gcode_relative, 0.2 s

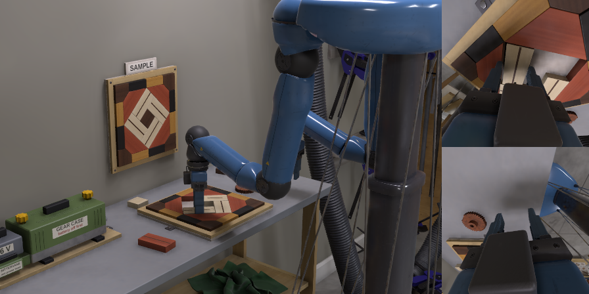R 352 -162 75, 2 0 -100, -98 -21 -2, 54. L 445 194 39, -7 6 -100, 71 -70 -9, 54. Base. Camera -868 1646 852, 61 -73 -30, -76 -64 0

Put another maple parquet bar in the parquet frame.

T1 G91 G1 X0.8 Y0.0 Z-0.3 A0.0 B0.0 C0.0 S62.7
T2 G91 G1 X-1.6 Y1.9 Z0.5 A0.0 B0.0 C0.0 S63.7
